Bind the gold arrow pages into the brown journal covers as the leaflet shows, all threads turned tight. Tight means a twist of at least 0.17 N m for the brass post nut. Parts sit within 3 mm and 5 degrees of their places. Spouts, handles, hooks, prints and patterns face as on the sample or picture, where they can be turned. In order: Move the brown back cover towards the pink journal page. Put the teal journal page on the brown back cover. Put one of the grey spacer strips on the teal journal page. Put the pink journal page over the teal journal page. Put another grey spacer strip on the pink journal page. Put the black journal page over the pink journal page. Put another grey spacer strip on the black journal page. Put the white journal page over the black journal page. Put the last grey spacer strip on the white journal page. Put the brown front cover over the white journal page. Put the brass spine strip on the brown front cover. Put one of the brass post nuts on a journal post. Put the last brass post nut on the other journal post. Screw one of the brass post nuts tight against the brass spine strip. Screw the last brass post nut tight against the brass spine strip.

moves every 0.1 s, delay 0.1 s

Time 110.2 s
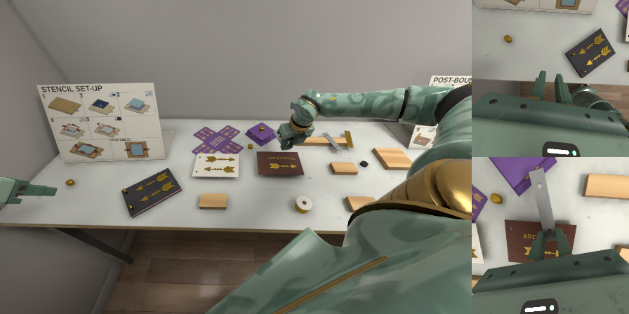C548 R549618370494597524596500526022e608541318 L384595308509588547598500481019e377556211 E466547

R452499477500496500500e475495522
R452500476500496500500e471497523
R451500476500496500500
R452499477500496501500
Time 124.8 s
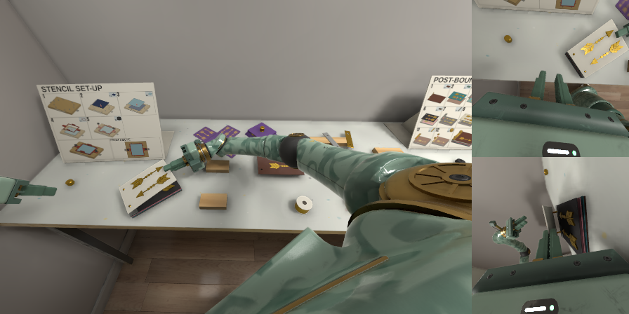C548 R441618346410515460512599509002e543580329 L384595308509588547598500481019e377556211 E466547

R500499500502500499500
R500498500503501497500
R501498499503501496500
R501499499503500496500
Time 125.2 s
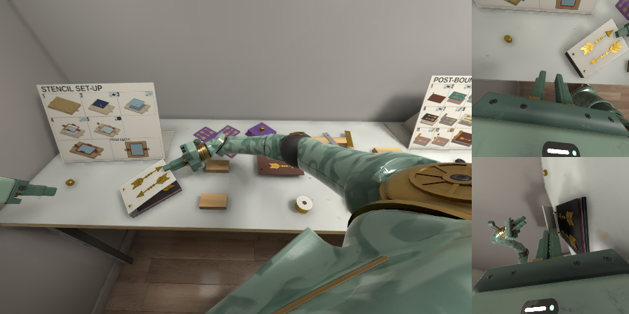C548 R440617346410518461515598512002e545579330 L384595308509588547598500481019e377556211 E466547

R500499499503499496500
R499499500503500497511
hold
hold
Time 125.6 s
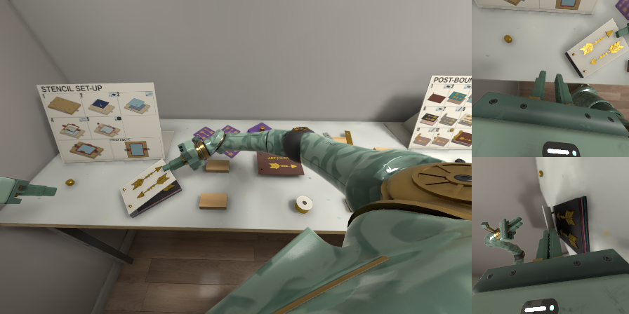C548 R440617346411524462520597516013e546577331 L384595308509588547598500481019e377556211 E466547

hold
R500499499500499500520
hold
R500500498500500500522
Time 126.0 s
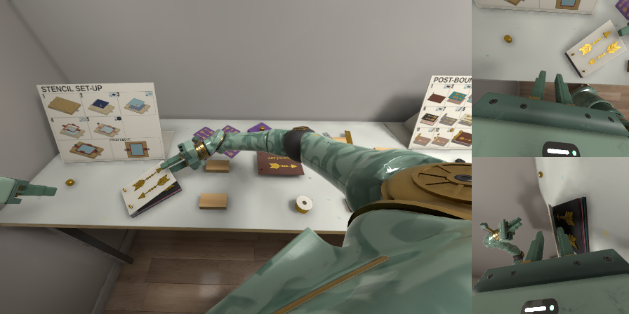C548 R440617346411524461520597516033e545576331 L384595308509588547598500481019e377556211 E466547

R499500498
R499499499500500500517
hold
hold
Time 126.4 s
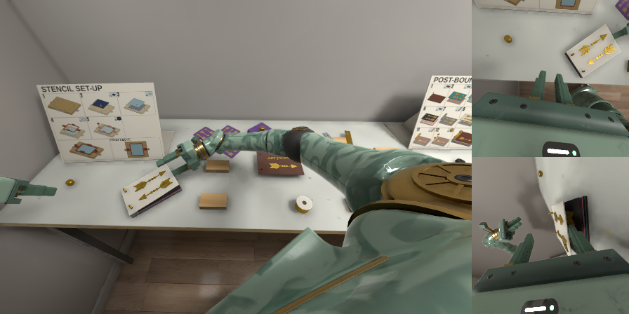C548 R440617345411524461520597516072e545577331 L384595308509588547598500481019e377556211 E466547

hold
R507499504
R513497509
R517490512
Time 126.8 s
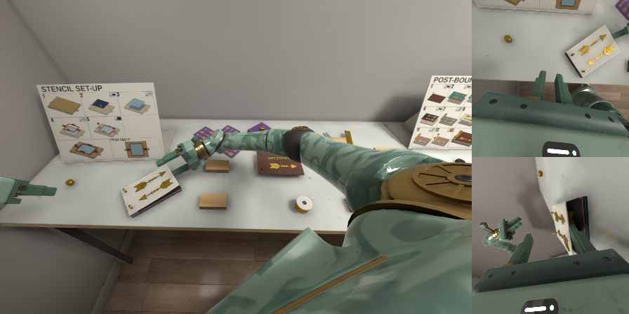C548 R442617347411524461520597516072e547576332 L384595308509588547598500481019e377556211 E466547

R518482512
R526479512501501497500
R535481511503502494497
R546490510504503491500
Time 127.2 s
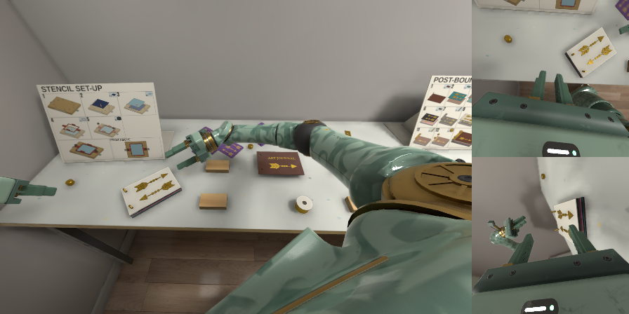C548 R451610352411527463523596517072e559569335 L384595308509588547598500481019e377556211 E466547

R552499510505503489497
R555504511505503488500
R555505511505503488497
R555505510505503488500
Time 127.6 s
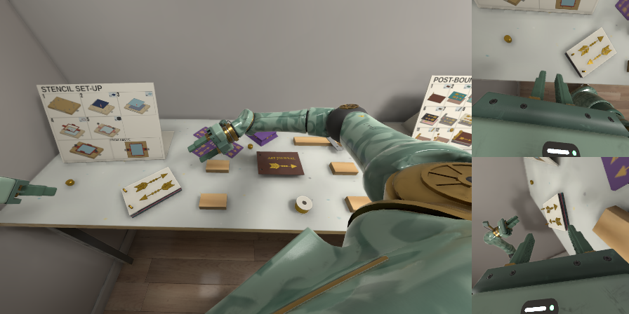C548 R473609356415544470539590522064e578559334 L384595308509588547598500481019e377556211 E466547

R556505510505504488497
R556504511505504488500
R556504511506503488500
R556505511505503488500
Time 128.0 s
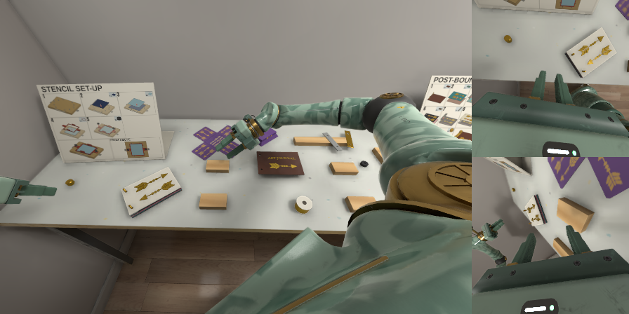C548 R497611360423560479555580525061e593551329 L384595308509588547598500481019e377556211 E466547

R556504512505503488495
R556504511505503488500
R556504512506504488497
R556504511506504488500
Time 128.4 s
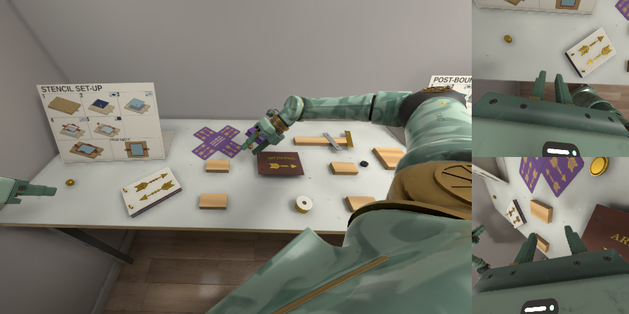C548 R521613365433574488569567527053e604546321 L384595308509588547598500481019e377556211 E466547

R556504511505503488497
R557503512505503488500
R557503512506504488500
R556503511506504488500
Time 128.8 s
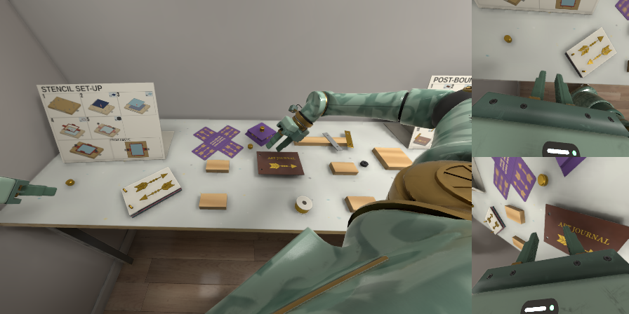C548 R546614369447585498581551528050e612542313 L384595308509588547598500481019e377556211 E466547

R556503511505504488495
R557503512505504488500
R557503512505504488497
R556502511506503488500e509499487 Le500500500
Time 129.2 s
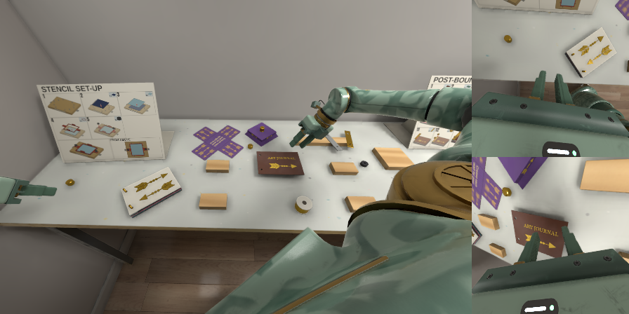C548 R570616374463592508590534526042e617539307 L384595308509588547598500481019e377556211 E466547

R556502511506504488500
R556502511506504488500
R556503511505504488496
R553503511505504489500
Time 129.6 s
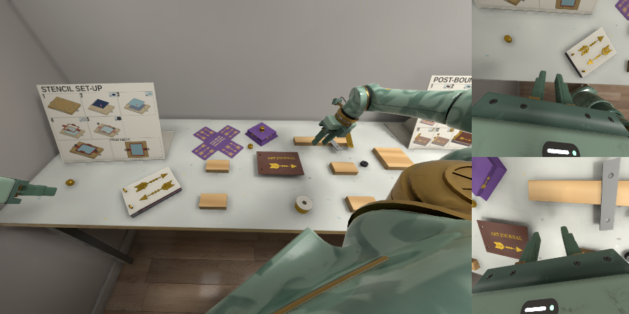C548 R594617378480597517596516523038e620539303 L384595308509588547598500481019e377556211 E466547

R548504509505503490500
R537504507504502492500
R525503505503502494500
R512501502
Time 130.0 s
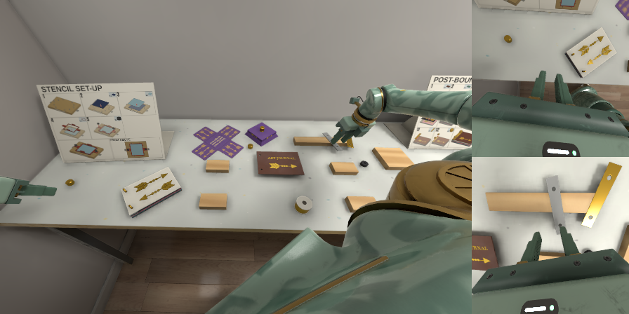C548 R613618382493597523598502519038e620538302 L384595308509588547598500481019e377556211 E466547

R504500500
hold
hold
hold
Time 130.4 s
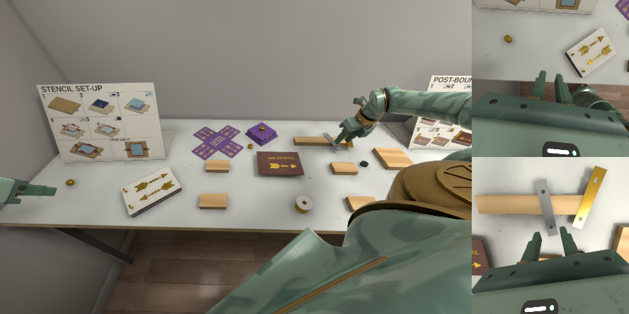C548 R615618382495597524598500518038e620538302 L384595308509588547598500481019e377556211 E466547

hold
hold
R499500500
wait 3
R500506499
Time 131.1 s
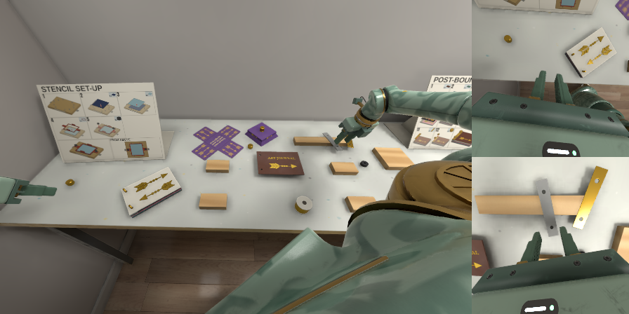C548 R615619382495597524598500518038e620538302 L384595308509588547598500481019e377556211 E466547

R501513499
R502515499500500499500
R501515499
R501513499
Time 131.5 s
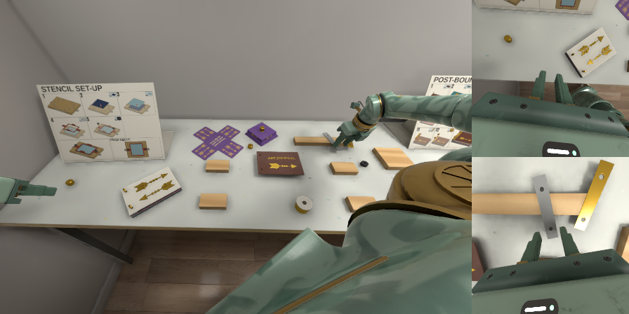C548 R615625382496597524598499518038e619539304 L384595308509588547598500481019e377556211 E466547

R500510499
R500505500
R500501500
hold
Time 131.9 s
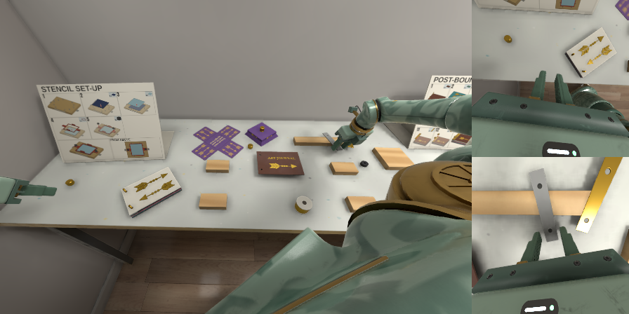C548 R615627382496597524598499518038e618540305 L384595308509588547598500481019e377556211 E466547

R500499499500500500462
hold
hold
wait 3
R501490500
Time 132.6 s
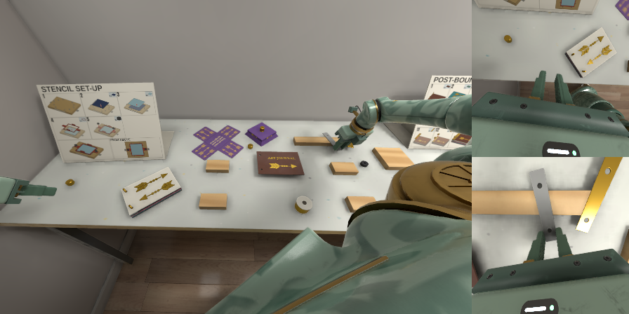C548 R615627382496597524598499518023e618540305 L384595308509588547598500481019e377556211 E466547

R499480500
R487476495500499500500
R473478490500498500500e508496487
R461486485500497500500e506497489
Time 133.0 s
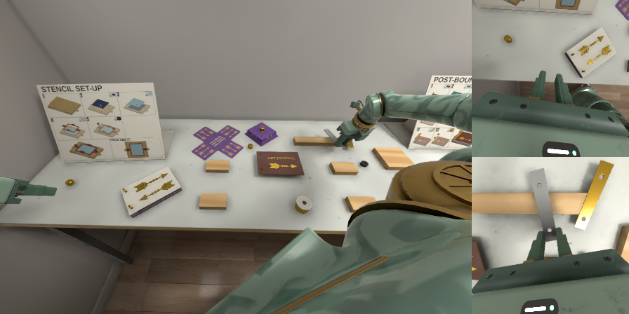C548 R611620380496597524598499519023e621538301 L384595308509588547598500481019e377556211 E466547

R454495482500497501500e503499495
R451500481499497501500e500500500
R450500481499497500500
R450499481500496500500
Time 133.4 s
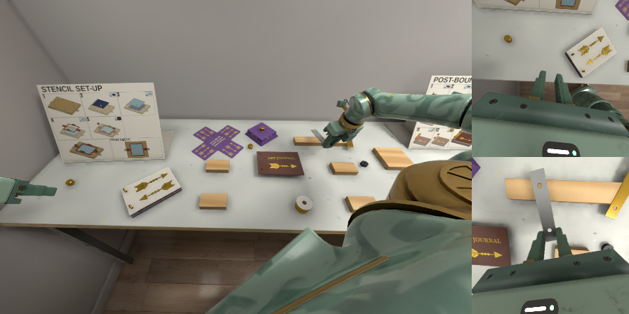C548 R592617373495597524597500523023e621537300 L384595308509588547598500481019e377556211 E466547

R450499480500496501500
R450500480500497501500
R450500481500497500500
R451499482500496500500
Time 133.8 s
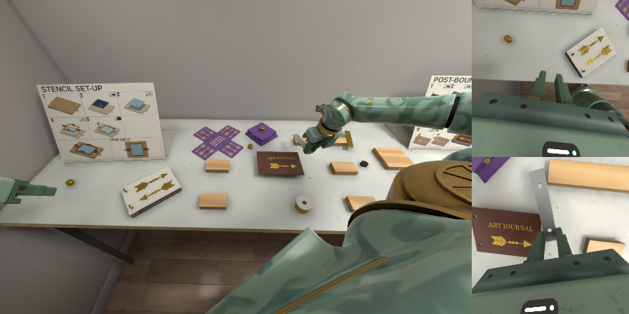C548 R570617366494597524596500528022e618539305 L384595308509588547598500481019e377556211 E466547

R451499481500496500500
R451499481500497500500
R450499481500497500500
R450499481499497501500
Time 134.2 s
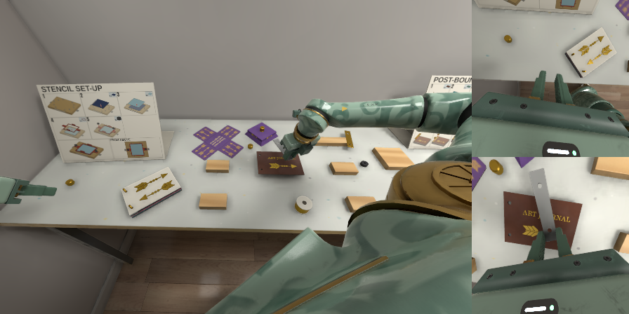C548 R548617358493597523594499533022e611543314 L384595308509588547598500481019e377556211 E466547

R451500481499496501500e472509527
R451500481500496500500
R451499482501497500500
R451499481500497500500
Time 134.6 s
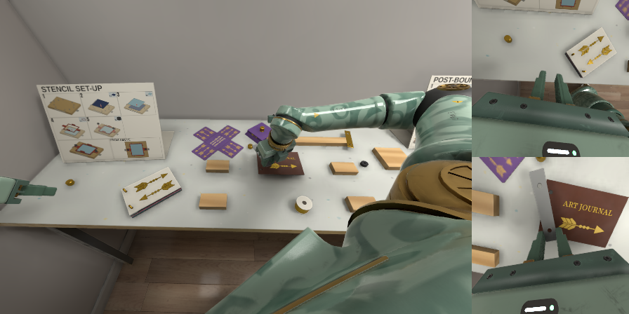C548 R527617350491597522593500538022e598547326 L384595308509588547598500481019e377556211 E466547

R450499481500496500500
R450499481500496501500
R451499481500496501500
R451499481500497500500e449505516
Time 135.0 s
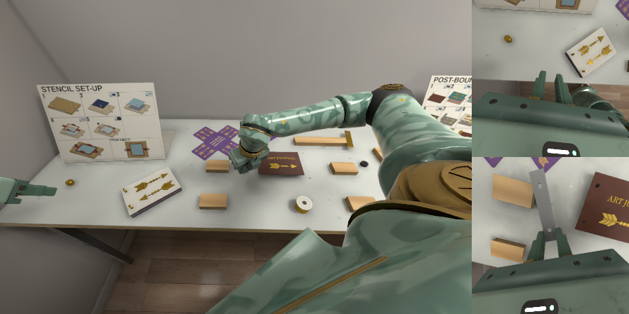C548 R505617342490597522591500542022e579552336 L384595308509588547598500481019e377556211 E466547

R450499482500497500500
R451499482500496500500
R451499481500496501500
R451499481501497501500
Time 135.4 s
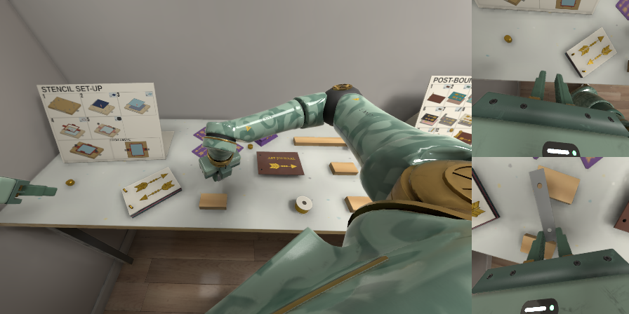C548 R483617335489597521588499547022e556554340 L384595308509588547598500481019e377556211 E466547

R450499481501497501500
R450499481500496501500
R450499481500496501500
R451499482500497500500
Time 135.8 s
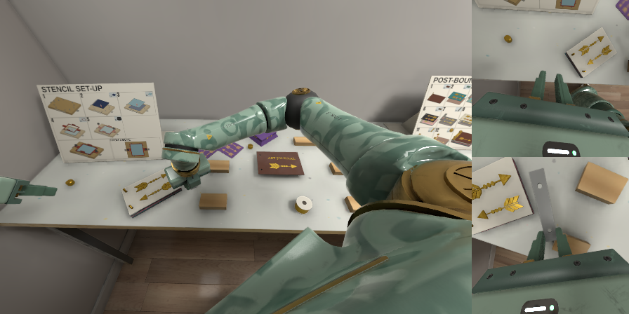C548 R462617327488597521586500551022e533555337 L384595308509588547598500481019e377556211 E466547

R451499482500497500500
R450499481501496501500
R451499482501496501500
R455499484500497501500
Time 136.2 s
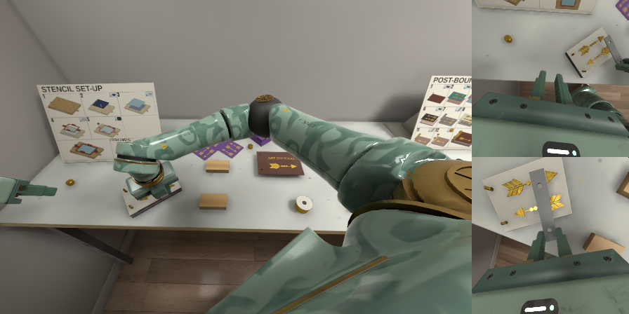C548 R440617319487597520583499555022e513556328 L384595308509588547598500481019e377556211 E466547

R461500486500497501500
R474505490
R487509495
R495507499e496501497
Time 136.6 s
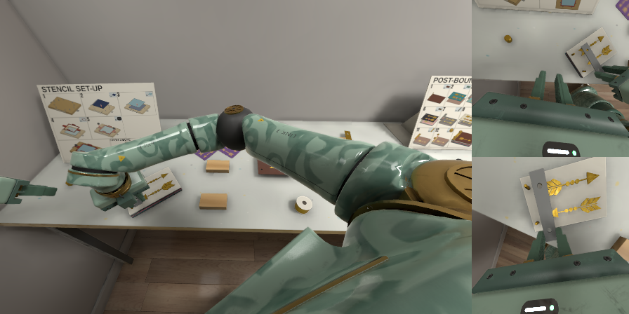C548 R426619314487597520581499558022e502557320 L384595308509588547598500481019e377556211 E466547

hold
hold
hold
hold
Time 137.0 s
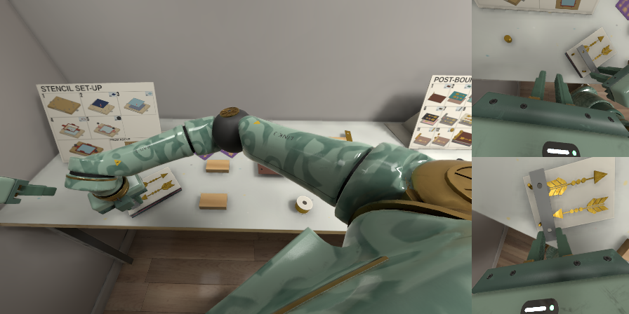C548 R425620314486597520581500558022e502556320 L384594308509588547598500481019e377556211 E466547

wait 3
R501499500
hold
R501499500
R501500500
hold
R500500500
R494501499
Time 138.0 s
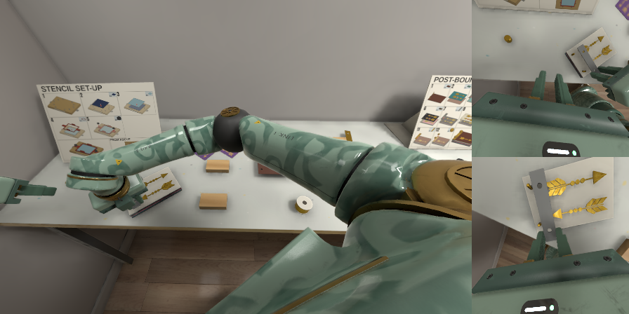C548 R425620314486597520581500558022e502556320 L384594308509588547598500481019e377556211 E466547

R489502498499499499500
R487504498
R488505498499499499500
R493505499
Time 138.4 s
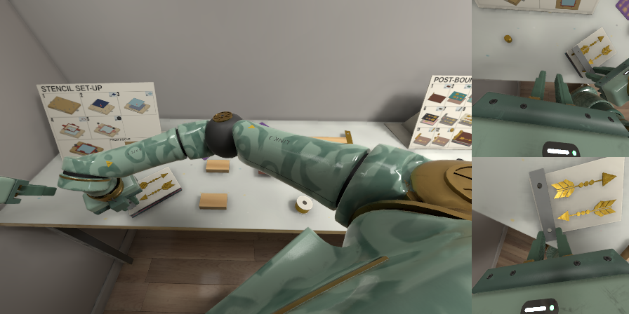C548 R420622314488598518581499559022e497557316 L384595308509588547598500481019e377556211 E466547

R498505499
R500505499
R500504500
R500502500
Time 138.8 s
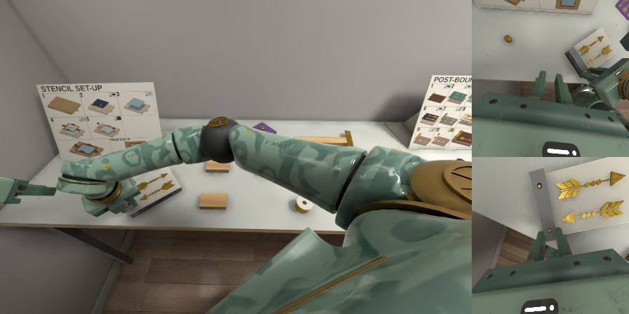C548 R419624313488598518581499559022e496558314 L384594308509588547598500481019e377556211 E466547

hold
hold
R501505500
R501510500500500500510
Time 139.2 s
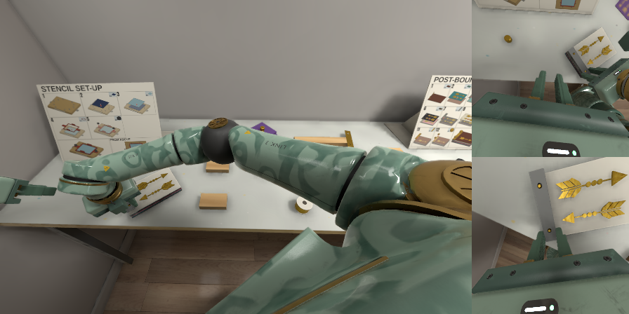C548 R420625313488598518581499559022e496559314 L384594308509588547598500481019e377556211 E466547

R500508500500500500508
hold
R501500499
hold
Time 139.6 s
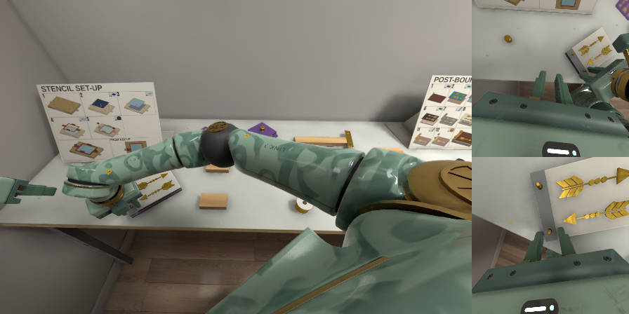C548 R420627313488598518581499559030e496560314 L384594308509588547598500481019e377556211 E466547

hold
hold
R500489500
R502479501
R514475505499502503500
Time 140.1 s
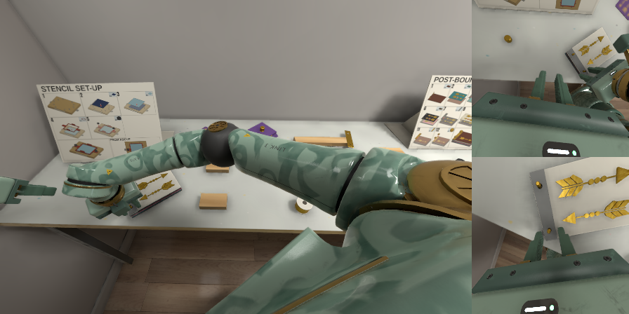C548 R420624313488598518581499559030e497557315 L384594308509588547598500481019e377556211 E466547

R528476509497503506504
R541483514496504509500
R548490516496505510505
R551495516496506511500
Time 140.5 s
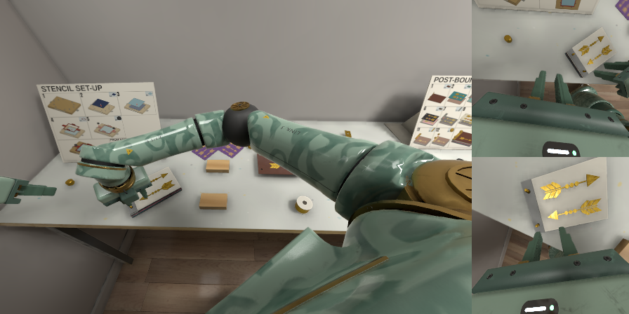C548 R432616318478596515583510555040e516556330 L384594308509588547598500481019e377556211 E466547

R551496516495506511505
R552497516495506511500
R552497516495506511505
R551497516496506511500
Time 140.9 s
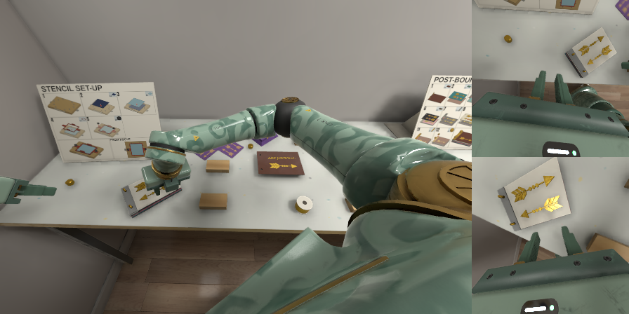C548 R454614325464592513584527547050e547561338 L384594308509588547598500481019e377556211 E466547

R551497516496506511505
R551497516496505511500
R551497517496505511505
R550497517495506511500
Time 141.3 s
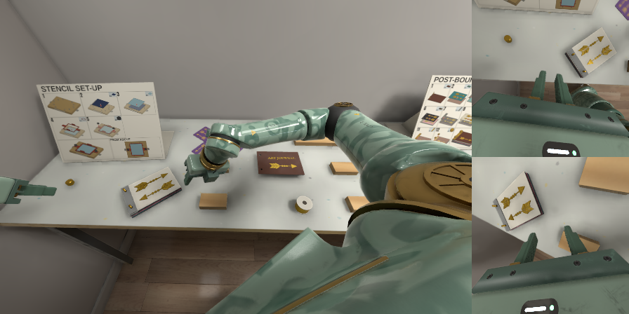C548 R476612332449585512582543538060e579562333 L384594308509588547598500481019e377556211 E466547

R550497516495506511505
R550496517496506511500
R550496517496505511505
R550496517496505511500
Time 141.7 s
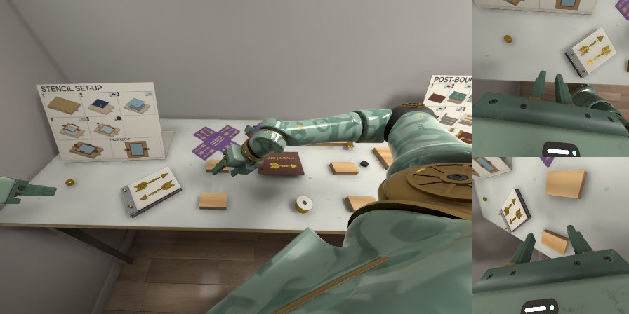C548 R498611339437577512576558529070e604552320 L384594308509588547598500481019e377556211 E466547

R549496516496505511505
R543496514496505510500
R537496513497505508500
R534497513497504508505
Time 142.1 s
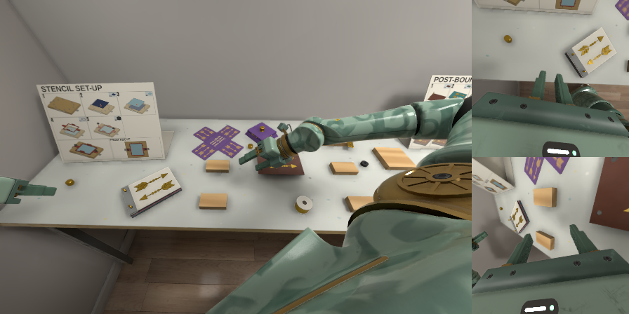C548 R518609345427567513568570520074e616538308 L384594308509588547598500481019e377556211 E466547

R537497513497504508500e514491480
R540495515497504509504e514496478
R543494515497505511500e512501479
R547495516496505512505e512503478
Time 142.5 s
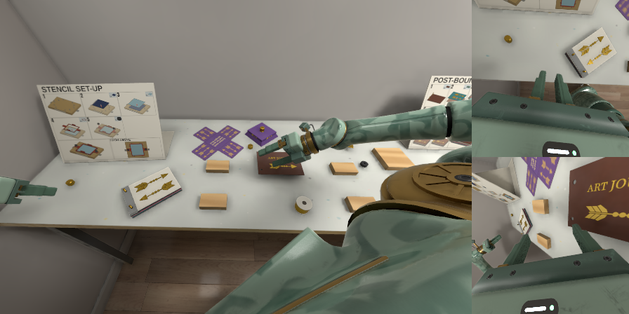C548 R535609351421559515561579513083e621536299 L384595309509588547598500481019e377556211 E466547

R549496518496505512500
R550498518497505511500
R548503517497505510500
R544510516497505509500
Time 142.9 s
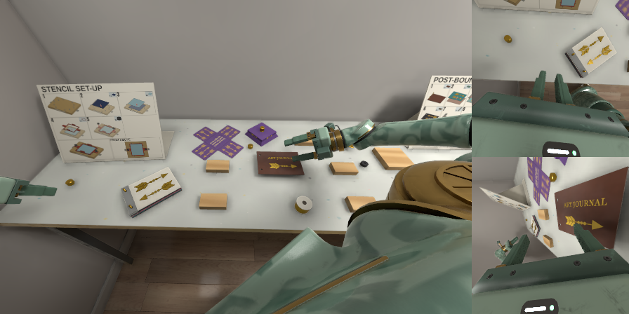C548 R557607358413545520547588504088e624538295 L384595308509588547598500481019e377556211 E466547

R534513513498504508500
R523512509499503505500
R512509504499501502500
R504504501
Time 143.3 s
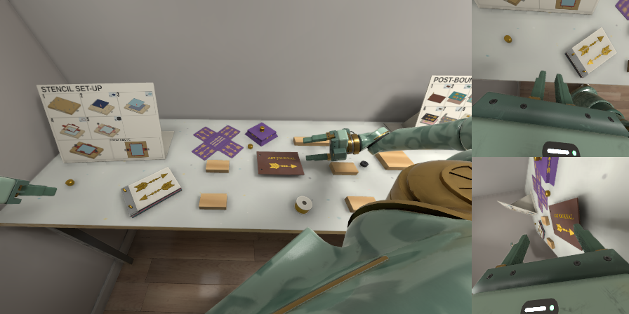C548 R570612363410537523538593500088e621541300 L384595308509588547598500481019e377556211 E466547

hold
R500500499
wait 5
R500500499
hold
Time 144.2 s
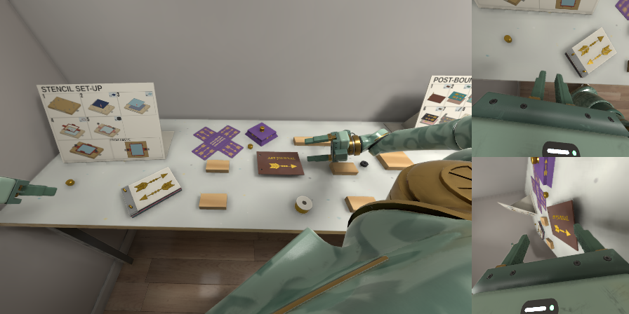C548 R570613363410537523538593499088e621541300 L384595308509588547598500481019e377556211 E466547

hold
R499501500
R496505499500501501500
R492509498500502501500
R488512498500502500500
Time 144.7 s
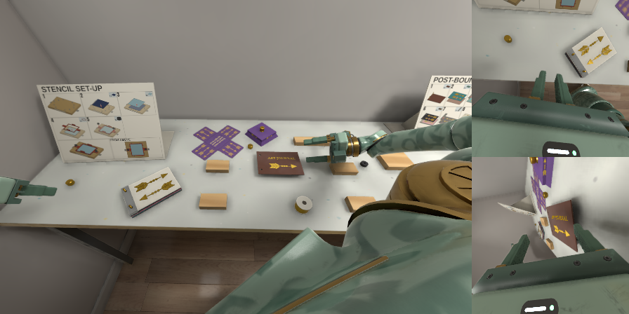C548 R569615363410536524537593499088e620542301 L384595308509588547598500481019e377556211 E466547

R486513498500502500500
R486510498
R486505499
R487503499
